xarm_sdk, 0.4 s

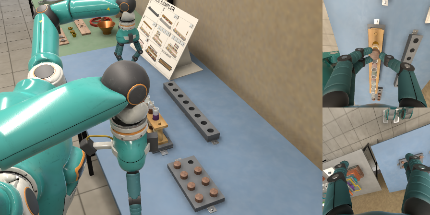R 328 -293 344, 0 0 -100, 0 100 0, 126, tips 0 -75 146, 12 74 147, -12 74 147. L 335 508 185, -2 -1 -100, 96 29 -2, 13, tips 0 14 144, 12 -16 146, -12 -15 146. Base. Camera 336 -743 856, 8 81 -58, 99 -11 -1
right.set_servo_cartesian([327.7, -293.0, 343.6, 179.9, 0.0, -180.0])
right.set_gripper_position(850)
right.move_thumb(0.0, -74.9, 145.6)
right.move_index(11.5, 73.6, 146.7)
right.move_middle(-11.5, 73.6, 146.7)
left.set_servo_cartesian([334.8, 508.4, 184.7, -178.8, 0.3, 106.9])
left.set_gripper_position(86)
left.move_thumb(0.0, 14.4, 143.9)
left.move_index(11.5, -16.4, 145.9)
left.move_middle(-11.5, -14.7, 145.8)
base.move(0.0, 0.0, 0.0)

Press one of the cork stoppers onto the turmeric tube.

right.set_servo_cartesian([327.7, -293.0, 343.8, 179.9, 0.0, -180.0])
left.set_servo_cartesian([335.1, 508.1, 179.8, -178.4, 1.1, 107.0])
left.set_gripper_position(0)
left.move_thumb(0.0, -15.4, 126.2)
left.move_index(11.5, 10.5, 132.9)
left.move_middle(-11.5, 10.6, 133.5)
base.move(-0.1, 0.1, 0.0)
